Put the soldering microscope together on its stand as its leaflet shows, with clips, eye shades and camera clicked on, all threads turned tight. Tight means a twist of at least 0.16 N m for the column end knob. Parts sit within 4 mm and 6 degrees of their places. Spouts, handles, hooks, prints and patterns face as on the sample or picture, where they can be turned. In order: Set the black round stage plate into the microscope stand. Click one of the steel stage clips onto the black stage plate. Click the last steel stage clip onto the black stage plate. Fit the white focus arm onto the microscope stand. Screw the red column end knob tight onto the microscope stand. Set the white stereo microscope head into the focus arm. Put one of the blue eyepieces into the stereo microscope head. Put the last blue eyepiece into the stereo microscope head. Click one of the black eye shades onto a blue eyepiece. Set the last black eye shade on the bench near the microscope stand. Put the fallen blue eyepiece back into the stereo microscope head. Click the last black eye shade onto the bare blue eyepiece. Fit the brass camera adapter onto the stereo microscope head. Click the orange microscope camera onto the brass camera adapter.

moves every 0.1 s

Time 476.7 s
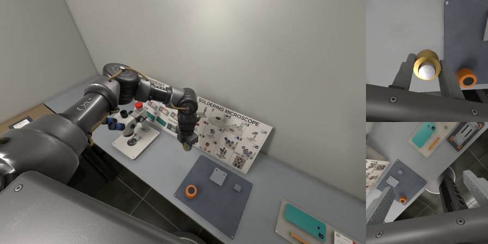C548 R626569277500600500534500406110e640498217 L503667359501600501562500422036e449569353 E520548

L451466521500499500500
L450467521
L449468522
L449468522
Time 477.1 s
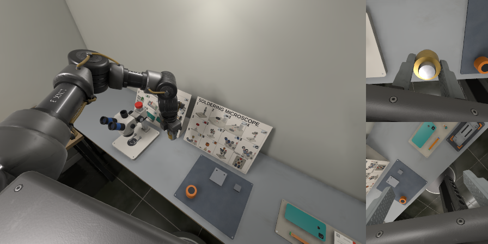C548 R626569277500600500534500406110e640498217 L484654367501600501563500422036e430559353 E520548

Re500500501 L449469522500499500500e457475493
L449469522
L449470522
L448471522e467473488
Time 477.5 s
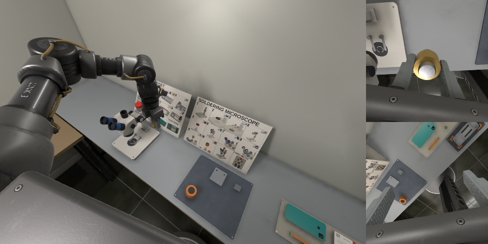C548 R626569277500600500534500406110e640498217 L465642376501600501563500423036e414551350 E520548

L448472522500499501500e469473487
L447473523e470477486
L447475523500499500500e474485487
L447478522500499500500e475490487
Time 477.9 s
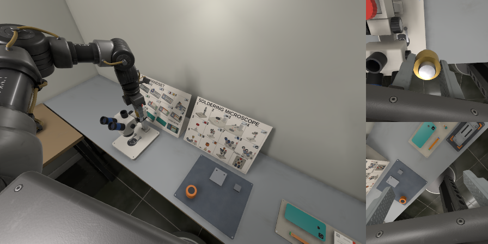C548 R626569277500600500534500406110e640498217 L445632384501600501564500423036e402542345 E520548

L450481522e480493489
L454486520e486495492
L461492517
L471502512
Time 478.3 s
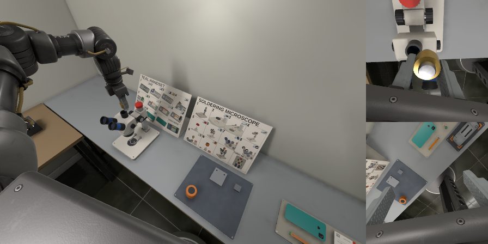C548 R626569277500600500534500406110e640498217 L429627391501600501565500424036e396540341 E520548

L482508509
L491509504
hold
hold
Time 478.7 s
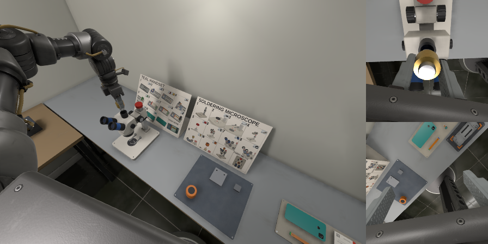C548 R626569277500600500534500406110e640498217 L422629394501600501565500424036e396541341 E520548

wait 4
L500499500
hold
hold
L501505499
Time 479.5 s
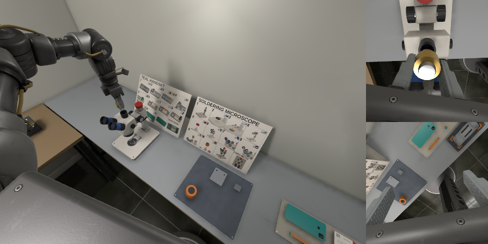C548 R626569277500600500534500406110e640498217 L422629394501600501565500424036e396541341 E520548

L501511500
L501515500
L500513500501500500500
L500511500
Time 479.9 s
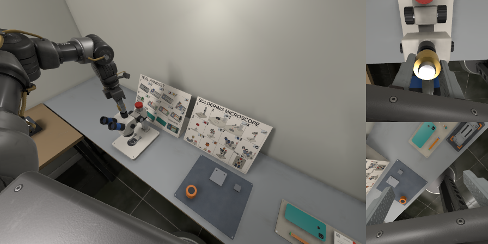C548 R626569277500600500534500406110e640498217 L423634394501600502565501424036e396544342 E520548

L500508499
L500505499
hold
hold
hold
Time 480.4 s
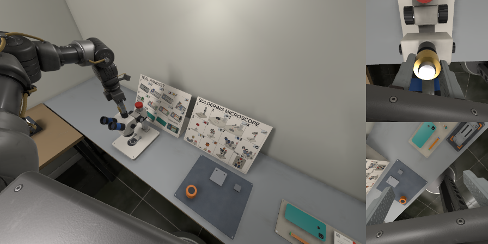C548 R626569277500600500534500406110e640498217 L423636394501600502565501424036e396545342 E520548

L500505500
L500510500
L500512500
L500510500
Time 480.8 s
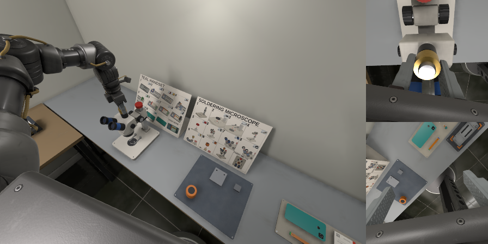C548 R626569277500600500534500406110e640498217 L423640394501600502565501424036e396547342 E520548

hold
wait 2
L500502500
L500503500
hold
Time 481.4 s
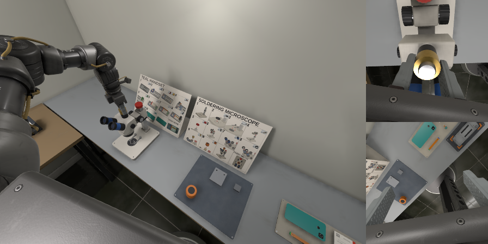C548 R626569277500600500534500406110e640498217 L422640394501600502565501424036e396548343 E520548

hold
hold
L500501500
L501500499500500500511
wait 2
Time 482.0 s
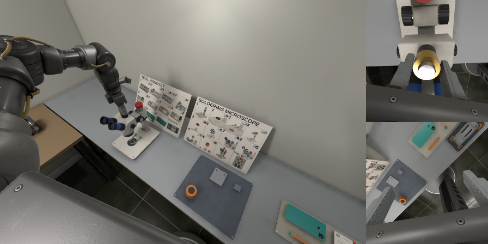C548 R626569277500600500534500406110e640498217 L423640394501600502565501424047e396547342 E520548

hold
L500499500
hold
hold
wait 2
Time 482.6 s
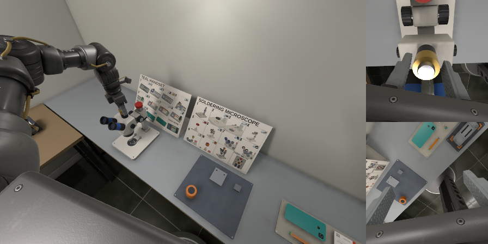C548 R626569277500600500534500406110e640498217 L423640394501600502565501424047e396547342 E520548

L500489500
L500477499
L503468496
L508468491500500500524
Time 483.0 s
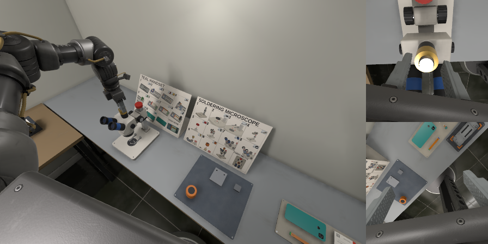C548 R626569277500600500534500406110e640498217 L423635394501600502565501424047e395544341 E520548

L521474480
L534483469499500500500e499486497
L543493461e504487500
L546501458499501501500e509489503
